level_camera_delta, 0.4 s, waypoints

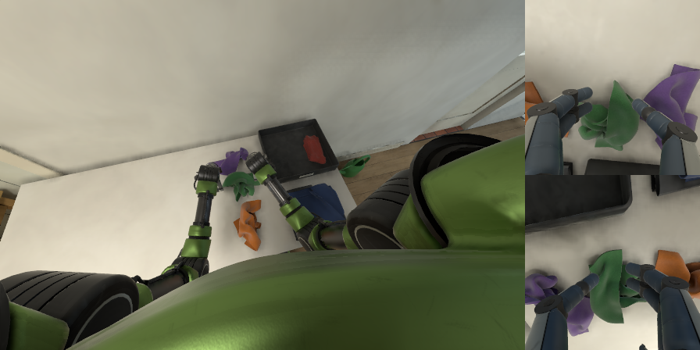R -31 836 418, 0 100 0, 17 0 -99, 36, tips 0 -27 145, 12 26 147, -12 26 147. L -232 844 367, -1 100 -1, -30 1 96, 54, tips 0 36 146, 12 -35 147, -12 -35 147. Base. Camera 955, 0 90 44, 100 0 0

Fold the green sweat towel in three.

R493562506501493501499t500500500i500500500m500499500 L511556523501508499501t500500500i500499500m500499500 B500500500
